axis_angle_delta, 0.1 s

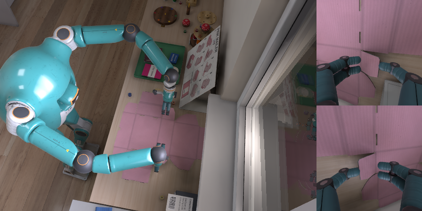R 647 -146 865, -2 30 -95, -7 95 30, 36, tips 0 -28 130, 12 25 130, -12 25 130. L 617 133 860, 1 -27 -96, -8 96 -27, 36, tips 0 29 130, 12 -25 131, -12 -25 131. Base. Camera 725 -656 2234, -10 50 -86, 97 24 3

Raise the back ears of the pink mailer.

right position: -0.1 1.4 1.0; rotation: 0.98 0.14 0.15 3.2; gripper: 3.1; thumb: 0.0 0.6 -0.1; index: 0.0 -0.1 0.0; middle: 0.0 -0.1 0.0
left position: 0.1 -1.5 1.2; rotation: -1.00 -0.03 0.00 3.5; gripper: 2.9; thumb: 0.0 -0.8 -0.3; index: 0.0 0.0 0.0; middle: 0.0 0.0 0.0
base: 0.0 0.0 0.0
